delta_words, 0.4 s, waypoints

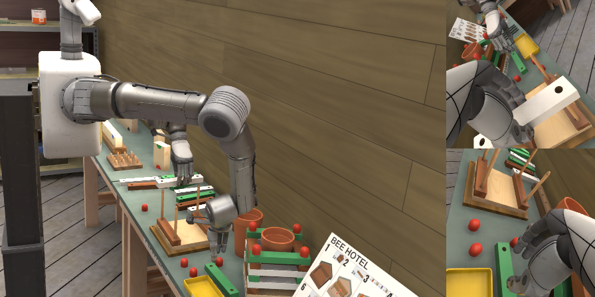R 26 813 1342, 0 100 0, 8 0 100, 35, tips 14 25 134, 25 76 135, 6 76 135, -11 77 131. L -118 721 1693, 0 100 0, -43 0 90, 27, tips 15 -27 134, 24 -70 136, 7 -71 135, -11 -70 131. Camera 926, 2 33 94, 100 -7 0

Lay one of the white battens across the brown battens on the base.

R left 1 close 1t500500499i500500500m500500500r500500500 L right 4 down 2 near 7 tipaway 0 close 15t503476493i498515495m500504499r500504499
